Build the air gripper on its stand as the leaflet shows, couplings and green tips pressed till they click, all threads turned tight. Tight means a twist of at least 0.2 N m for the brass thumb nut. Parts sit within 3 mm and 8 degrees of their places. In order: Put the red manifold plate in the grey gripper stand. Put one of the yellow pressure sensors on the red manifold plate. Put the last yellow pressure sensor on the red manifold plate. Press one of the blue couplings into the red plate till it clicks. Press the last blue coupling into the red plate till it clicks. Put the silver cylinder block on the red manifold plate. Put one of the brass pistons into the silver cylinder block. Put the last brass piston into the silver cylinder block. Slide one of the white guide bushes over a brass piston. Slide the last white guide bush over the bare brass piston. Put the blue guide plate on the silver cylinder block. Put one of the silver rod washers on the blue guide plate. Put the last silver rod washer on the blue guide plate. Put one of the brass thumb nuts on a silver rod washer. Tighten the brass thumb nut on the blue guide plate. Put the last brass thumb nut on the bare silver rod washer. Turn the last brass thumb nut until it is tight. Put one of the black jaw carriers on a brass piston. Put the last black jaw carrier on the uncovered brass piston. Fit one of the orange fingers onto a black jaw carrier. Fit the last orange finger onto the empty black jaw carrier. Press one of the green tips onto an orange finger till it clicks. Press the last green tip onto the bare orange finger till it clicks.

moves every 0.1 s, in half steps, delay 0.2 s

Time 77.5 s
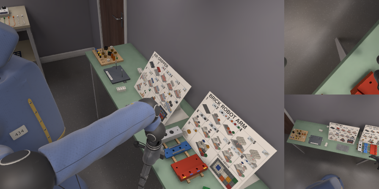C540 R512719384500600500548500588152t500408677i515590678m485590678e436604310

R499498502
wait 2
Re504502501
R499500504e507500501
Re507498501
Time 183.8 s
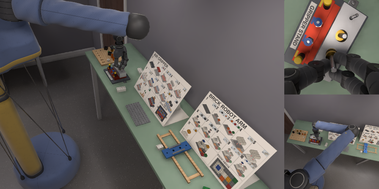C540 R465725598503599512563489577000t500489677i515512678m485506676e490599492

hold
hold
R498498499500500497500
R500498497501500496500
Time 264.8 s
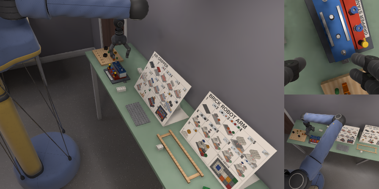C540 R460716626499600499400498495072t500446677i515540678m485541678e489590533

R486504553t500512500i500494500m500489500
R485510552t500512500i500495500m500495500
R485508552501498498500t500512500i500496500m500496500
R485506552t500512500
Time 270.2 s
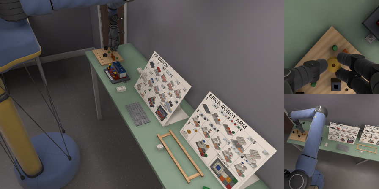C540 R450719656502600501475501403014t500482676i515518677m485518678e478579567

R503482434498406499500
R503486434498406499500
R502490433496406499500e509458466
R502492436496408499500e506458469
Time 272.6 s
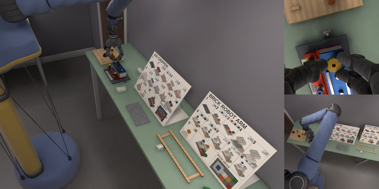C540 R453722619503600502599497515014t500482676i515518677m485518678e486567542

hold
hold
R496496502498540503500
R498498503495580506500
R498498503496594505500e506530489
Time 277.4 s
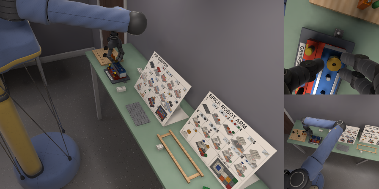C540 R453723619500600499578500563028t500475677i515526678m485524678e489608523

R497492500500460500500
R498488499500424500500e503482500
R500490497500408500500e503476502
R498492499500404500500
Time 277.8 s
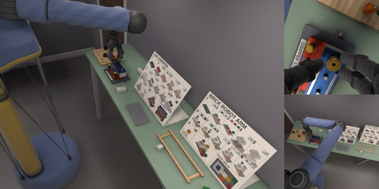C540 R453722619500600499556500583027t500475677i515524678m485524678e489606524

R500494500500404500500
R500496500498404499500
R500496500498404499500e501482508
R499496502500406500500
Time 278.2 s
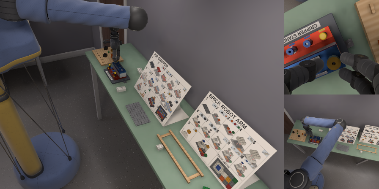C540 R454721619501600499485501599027t500475677i515524678m485524678e490602524

R500496503500404500500e502478504
R499498502499406502500
R499496502499406502500
R499498502500404500500e501482506
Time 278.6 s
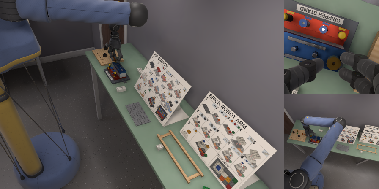C540 R454721619500600499424500564027t500475677i515524678m485524678e490597526

R498498503500404500500
R496496505498404499500
R495498503500404500500e500478510
R495498503500404500500
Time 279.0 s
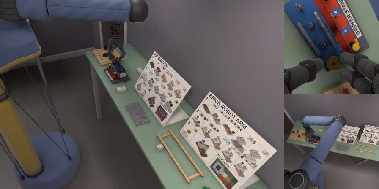C540 R455721620500600499400500497027t500475677i515524678m485524678e490593528

R498496503500406500500
R496498502500406500500
R496496502500406500500e499478512
R494496501500404500500
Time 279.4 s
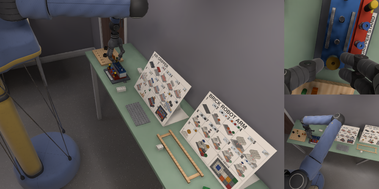C540 R454721620500600499427500431027t500475677i515524678m485524678e490588531

R493496502500404500500
R493496499500404500500
R493498499500406500500e496478515
R494498498500404500500
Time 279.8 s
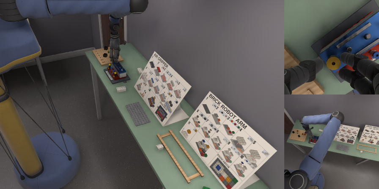C540 R454721620500600500492500400027t500475677i515524678m485524678e489583534

R496496499500406500500
R494498498498404499500e496478515
R496498499498404499500
R496498499499404502500e495472516
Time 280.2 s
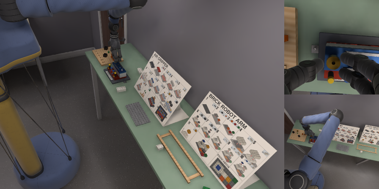C540 R453721620501600499561499421027t500475677i515524678m485524678e488577537

R495500496499404502500
R497502498500406500500
R495508496500406500500
R497504498500428500500
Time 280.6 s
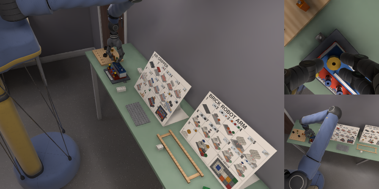C540 R453722620500600499598499482027t500475677i515524678m485524678e487572541

R498500499500466500500
R498498499500492500500
hold
hold
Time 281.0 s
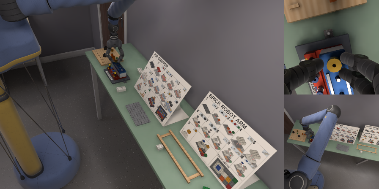C540 R453723619500600500599500516027t500475677i515524678m485524678e487570542

Rt500505500i500495500m500495500
hold
Rt500505500m500495500
Rt500505500i500499500m500495500
Rt500505500i500501500m500499500
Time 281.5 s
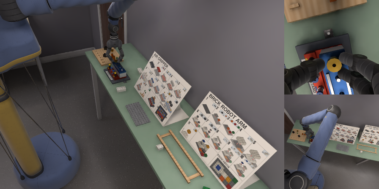C540 R453723619500600500599500515020t500479677i515521678m485521678e487570542

Rt500501500i500499500m500499500
Rt500505498i500494499m500495498
Rt500510495i500490496m500490496
Rt500514494i500487496m500487495
Rt500511495i500490496m500490496
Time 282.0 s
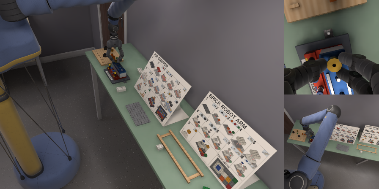C540 R453723619500600500599500515015t500482677i515520678m485519678e487570542

R496496502500522500500t500509497i500492498m500492498e500504500
R496496502500560500500
R498496503500586500500t500510496i500491497
R498496503500596500500t500511495i500490496m500490496
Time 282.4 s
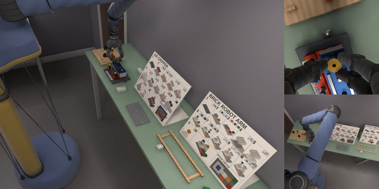C540 R453723619500600499600500494014t500483676i515519678m485518678e487571541

R498498503501596498500t500514494i500488496m500489496e504532488
R499498502501596498500
R499496502501596498500i500489496
R499496502500596500500
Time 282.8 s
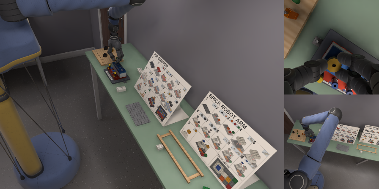C540 R453723620500600500571499429013t500482676i515519678m485517678e488578538

R500496500500594500500
R500496500500596500500e503522490
R500496500501596498500
R498496499501596498500
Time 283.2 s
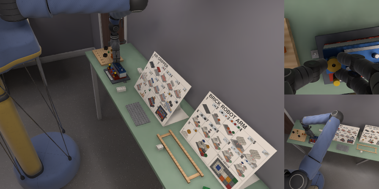C540 R454723621500600499505499400013t500482676i515519678m485517678e489584535

R500496497500594500500e501524488
R500496497500594500500
R500496497500596500500
R498496496500596500500
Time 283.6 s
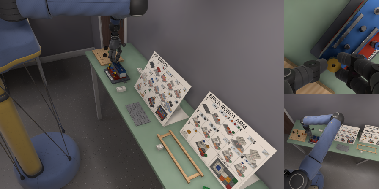C540 R454723620500600500437500422013t500482676i515518678m485517678e490589532

R498496496500596497500e501518488
R498496496500594497500
R497496495500594500500
R497496495500596500500
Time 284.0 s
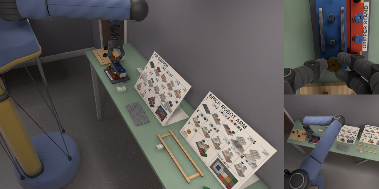C540 R455723620501600500401501484013t500482676i515518678m485517678e490594529

R495496496500596500500e499522492
R494496495500596500500
R494496495500594500500e499518492
R492496497500594500500e500514490
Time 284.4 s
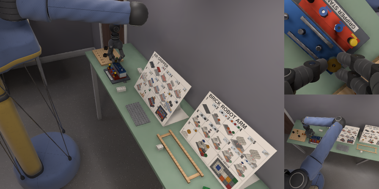C540 R455723619500600500416500554013t500482676i515518678m485517678e490599526

R492496497500596500500
R492494497500596500500
R491494498500594500500
R493496499500596500500e498516496
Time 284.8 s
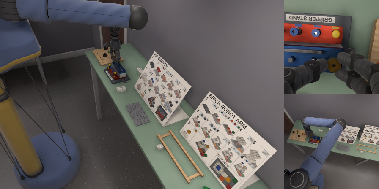C540 R454723619500600500474500596013t500483676i515519678m485517678e490603524

R492496501500596500500
R492494501500594497500
R493494502500596500500
R493496502500590500500e498514496
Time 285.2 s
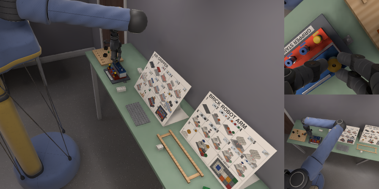C540 R453723619501600499544500590013t500483676i515519678m485517678e489607523

R494494501500556500500
hold
R497496500500502500500
hold
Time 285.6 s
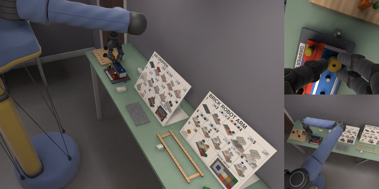C540 R453724619500600499578500563013t500483676i515519678m485517678e489609523

Rt500511496i500491497m500491497
Rt500509496i500492497m500493497
R497494500
hold
R496494502
Ri500492498
Rt500510496m500492497
Rt500512495i500491497m500491497
Rt500506498i500495499m500495499
R497494500t500499500i500500499m500499500
Rt500498500i500502500m500502500
Rt500497500i500503500m500503500
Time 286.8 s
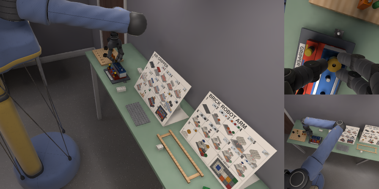C540 R453723619500600499578500563015t500482677i515519678m485518678e489609523

Rt500497500i500504500m500504500
Rt500495500i500504500m500504500
Ri500502500m500504500
Rm500502500
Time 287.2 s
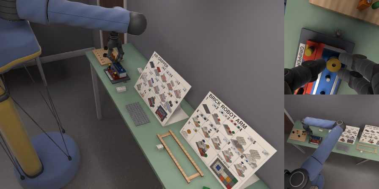C540 R453723619500600499578500563023t500478677i515523678m485522678e489608523

hold
hold
R497494500500478500500
R498490499500440500500
R498488499500414500500
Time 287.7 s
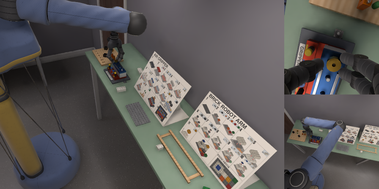C540 R453723619500600499576501565027t500475677i515524678m485524678e489608523

R498488499500406500500e503478502
R500492500500404500500e503476502
R500496500500404500500e502480504
R500496500498406499500
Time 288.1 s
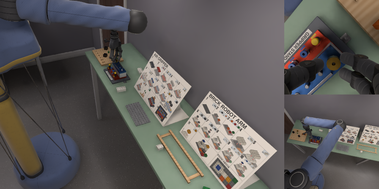C540 R453721619500600500522500598027t500475677i515524678m485524678e489604524

R500496500500406500500
R499496502500406500500e501484506
R499498502498404499500
R499496504500404500500
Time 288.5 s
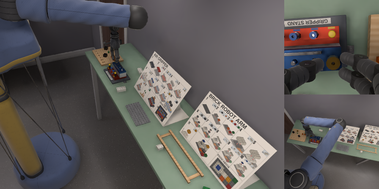C540 R454721619500600500452500588027t500475677i515524678m485524678e490600525

R499498502499404502500e501484506
R499496502500404500500
R498496503500404500500e501476508
R496496505500404500500
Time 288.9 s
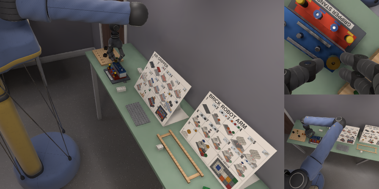C540 R454721619500600499406500533027t500475677i515524678m485524678e490596527

R496496505498404499500
R496498502498404499500
R496498502500406500500e499480512
R494496501500404500500
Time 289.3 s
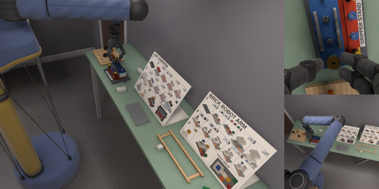C540 R454721620501600499408500461027t500475677i515524678m485524678e490591530

R493496502500404500500
R494498501499404502500
R494498501499404502500e497478513
R494496501500404500500
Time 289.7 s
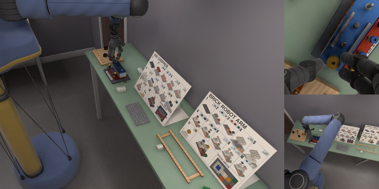C540 R454721620501600499457500410027t500475677i515524678m485524678e490587532

R494496501500406500500
R494498498500406500500e498474509
R494496498500404500500
R493496499500406500500
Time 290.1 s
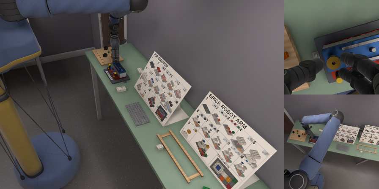C540 R453721620500600499529499404027t500475677i515524678m485524678e489580535

R494498498500406500500
R497500498500404500500e496478512
R498502496497404500500
R497504498499406502500
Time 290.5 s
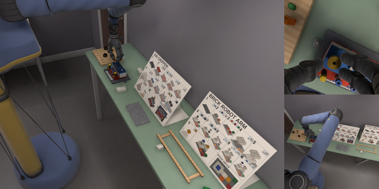C540 R453721620501600500586499448027t500475677i515524678m485524678e488575538

R497506498500412500500
R497504498500444500500e496488512
hold
hold
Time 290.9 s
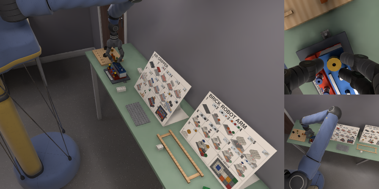C540 R453723619501600499599500512027t500475677i515524678m485524678e487571541

hold
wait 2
Rt500505500i500495500m500494500
hold
Rt500505500i500495500m500494500
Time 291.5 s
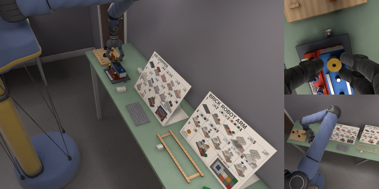C540 R453723619500600499599500515027t500475677i515524678m485524678e487571542

Rt500505500i500500499m500499499
Rt500501500i500499500m500497499
Rt500505498i500494498m500493498
Rt500510496i500489497m500488497
Rt500514494i500487495m500486495
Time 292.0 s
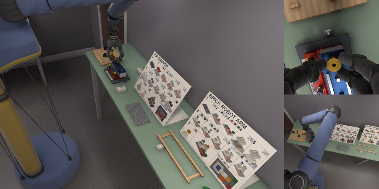C540 R453723619500600499599500515017t500481677i515521678m485520679e487571542

R496496502500520500500
R496496502501560498500t500514494i500488496
R496496505501588498500
R498496503501596498500t500513495
R498496503500596500500e504528488
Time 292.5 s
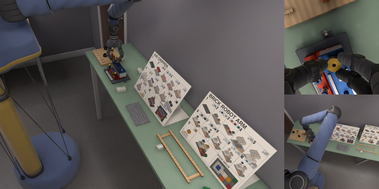C540 R453723620501600499599499485014t500482676i515519678m485518678e488575539

R498496503500594500500
R499496502501596498500
R499496502501596498500
R499496502501594498500e504524485
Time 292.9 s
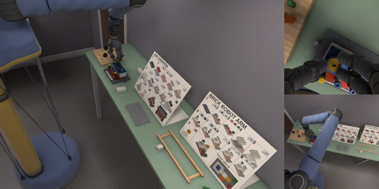C540 R453723620500600499564499423014t500482676i515519678m485518678e489581536

R500496500501594498500
R500496500500596500500
R498496499500594500500e501526488
R498496499500596500500
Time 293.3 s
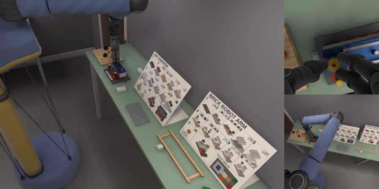C540 R454723621500600500496500400014t500482676i515519678m485517678e489586533

R498496499501598498500
R498496499501598498500e500524490
R498496496500594500500
R497496498500594500500
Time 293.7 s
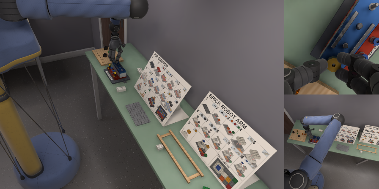C540 R454723620500600500430500429014t500482676i515518678m485517678e490591530

R497496498500596500500e499524492
R497496498500594500500
R495496496500596500500
R495496496500596500500e499520492
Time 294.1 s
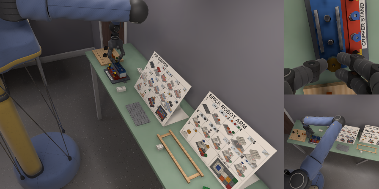C540 R455723620500600500400500493013t500482676i515518678m485517678e490596528

R495496496500594500500
R494494498500596500500
R494494498500598500500e498522493
R494496498501594498500
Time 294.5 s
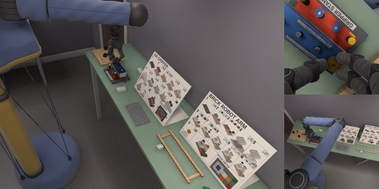C540 R454723619500600500421500562013t500482676i515518678m485517678e490601525

R494496498501594498500
R493494499500596500500e499516492
R493494499500596500500
R493496499500594500500
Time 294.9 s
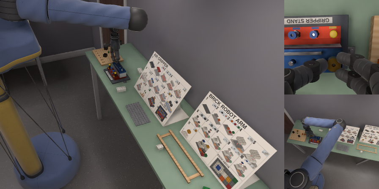C540 R454723619501600499483501598013t500482676i515518678m485518678e489605524

R494496501501594498500e498518493
R493496502501596498500
R493494502501590498500
R494494501500556500500
